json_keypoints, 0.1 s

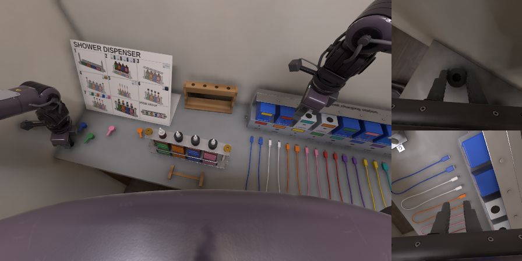R 429 -333 227, 0 0 -100, 84 -55 0, 22. L 434 537 21, -7 35 -93, 98 20 0, 31. Base. Camera 121 0 681, 48 -1 -88, -1 -100 0
{"right": {"points": [429.5, -333.2, 347.0, 411.9, -321.7, 227.0, 446.6, -344.4, 226.9]}, "left": {"points": [442.5, 494.8, 133.0, 459.0, 541.9, 20.9, 408.9, 531.6, 20.8]}, "base": [0.0, 0.0, 0.000]}

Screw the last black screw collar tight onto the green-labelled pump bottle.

{"right": {"points": [429.7, -333.0, 347.0, 412.1, -321.5, 227.0, 446.8, -344.3, 226.9]}, "left": {"points": [443.5, 495.1, 134.4, 455.8, 541.6, 22.3, 412.5, 532.3, 22.4]}, "base": [0.1, 0.1, 0.000]}
